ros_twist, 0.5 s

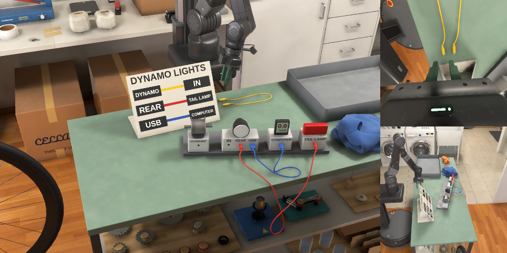R 357 -12 103, 0 -21 -98, 100 -3 0, 27. Base. Camera 1861 -657 1041, -77 25 -59, 32 95 -1

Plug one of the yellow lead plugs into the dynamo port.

twist: {linear: {x: -0.002, y: 0.001, z: -0.014}, angular: {x: -0.01, y: 0.00, z: 0.06}}
gripper: {position: 0.027}
cmd_vel: {linear: {x: 0.000, y: 0.000}, angular: {z: 0.000}}
